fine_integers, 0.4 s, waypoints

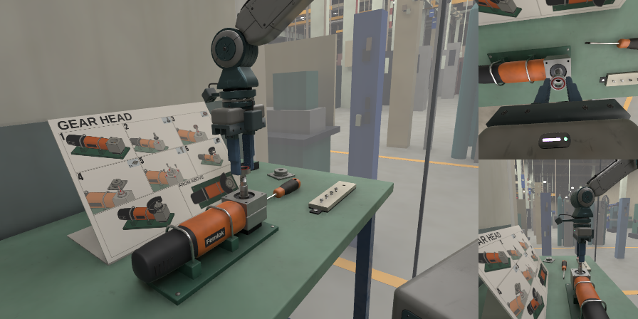R 485 244 148, 0 0 -100, 35 -94 0, 30. Base. Camera -12 522 313, 85 -46 -25, -49 -87 -6
48533,24421,14836,30884,5539,-74,3039,0,0,0

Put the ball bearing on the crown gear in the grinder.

48496,24462,14497,30899,5503,-120,2041,5,1,1
